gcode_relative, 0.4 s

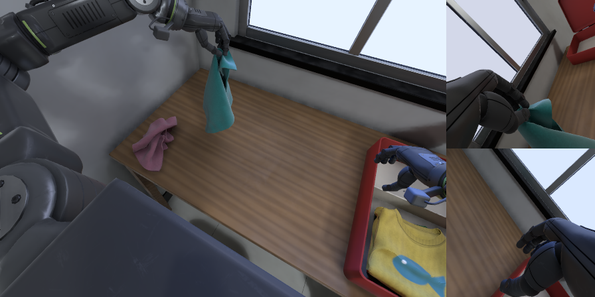R 458 -170 231, 13 5 -99, 92 37 14, 50, tips 13 8 105, 18 70 106, 3 71 106, -11 71 102, -23 73 92. L 525 286 338, 24 -24 -94, -67 66 -34, 0, tips 14 -39 101, 18 -52 106, 4 -50 104, -11 -46 101, -24 -47 92. Base. Head 30 56. Camera 115 36 616, 48 28 -83, 50 -87 0

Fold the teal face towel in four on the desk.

T1 G91 G1 X0.0 Y0.0 Z0.0 A0.0 B0.0 C0.0 S50.0
T2 G91 G1 X16.8 Y-54.5 Z1.4 A-1.1 B-1.1 C0.0 S0.0
